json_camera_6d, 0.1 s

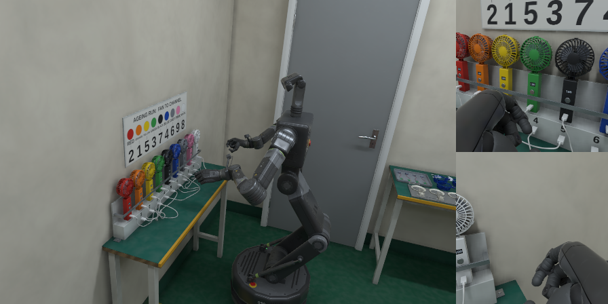R -2 -20 2313, -78 60 14, -39 -66 64, 9, tips 17 30 106, 18 64 108, 6 43 74, -10 40 66, -21 39 59. L -157 148 1875, -57 38 73, 82 21 54, 9, tips 18 -30 107, 18 -65 108, 6 -43 74, -10 -40 66, -21 -39 59. Base. Camera 1023, 7 -92 -38
{"right": {"position": [-0.002, -0.020, 2.313], "rotation": [-0.478, -0.444, -0.758, -0.395, -0.662, 0.637], "gripper": 0.009, "thumb": [0.017, 0.030, 0.106], "index": [0.018, 0.064, 0.108], "middle": [0.006, 0.043, 0.074], "ring": [-0.010, 0.040, 0.066], "little": [-0.021, 0.039, 0.059]}, "left": {"position": [-0.157, 0.148, 1.875], "rotation": [-0.052, -0.901, 0.430, 0.818, 0.208, 0.536], "gripper": 0.009, "thumb": [0.018, -0.030, 0.107], "index": [0.018, -0.065, 0.108], "middle": [0.006, -0.043, 0.074], "ring": [-0.010, -0.040, 0.066], "little": [-0.021, -0.039, 0.059]}, "base": [0.000, 0.000, 0.000]}

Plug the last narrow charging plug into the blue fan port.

{"done": true}
